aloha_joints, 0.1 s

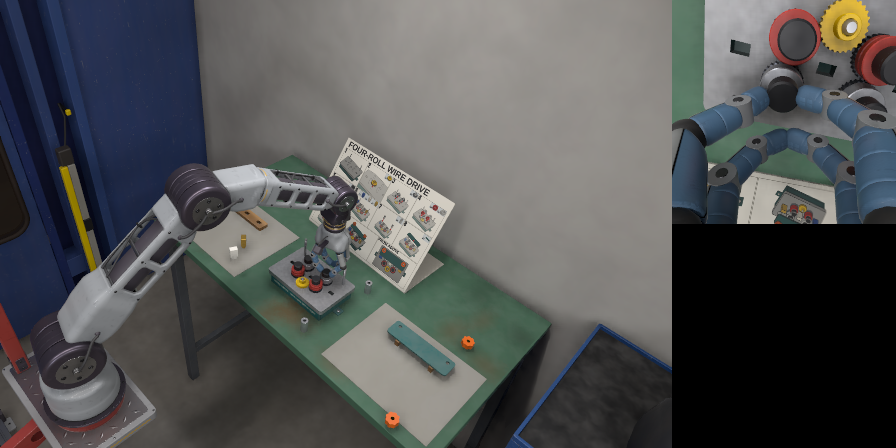R joints 13 42 74 0 65 -117, 946 -145 89, 0 0 -100, -25 97 0, 18, tips 18 -17 145, 18 16 146, -18 7 144, -18 -2 143. Torso joints 378. Base. Camera 125 -819 1156, 59 48 -65, 69 -72 9
[0.220, 0.728, 1.286, 0.003, 1.130, -2.043, 0.14, 0.018, -0.017, 0.145, 0.018, 0.016, 0.146, -0.018, 0.007, 0.144, -0.018, -0.002, 0.143, 0.378, 0.000, 0.000, 0.000]

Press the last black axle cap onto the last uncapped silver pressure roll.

[0.220, 0.736, 1.297, 0.004, 1.112, -2.044, 0.02, 0.018, 0.012, 0.129, 0.018, -0.025, 0.119, -0.018, -0.027, 0.119, -0.018, 0.031, 0.118, 0.378, 0.000, 0.000, 0.000]
